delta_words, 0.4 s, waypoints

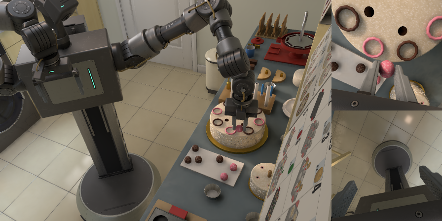R -400 557 748, 0 100 0, -98 0 -22, 110. L 195 788 764, 0 100 0, 97 0 -22, 26. Base. Camera 1758, -7 66 75, 99 10 0

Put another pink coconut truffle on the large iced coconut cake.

L right 81 down 1 away 54 tipaway 0 close 2 B500500500
